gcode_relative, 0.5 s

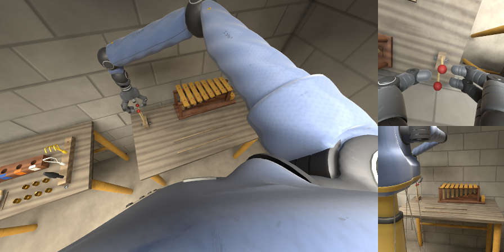R 760 167 241, 0 0 -100, -25 97 0, 38, tips 0 -31 158, 15 30 160, -15 29 160. Base. Head -16 58. Camera 125 -21 922, 50 -14 -85, -28 -96 0

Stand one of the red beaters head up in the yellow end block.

G91 G1 X2.4 Y1.6 Z-29.8 A0.0 B0.0 C0.0 S34.6
M100 (index) 0.0 -2.3 -0.1
M100 (middle) 0.0 -1.8 -0.3
